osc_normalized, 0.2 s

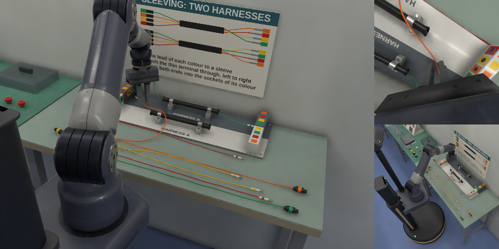R 572 182 43, -11 -13 -99, -80 60 1, 15. Base. Camera -381 -430 691, 76 34 -55, 44 -89 6

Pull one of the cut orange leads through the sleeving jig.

[-0.003, -0.011, -0.055, -0.008, -0.003, -0.015, 0.72, 0.000, 0.000, 0.000]
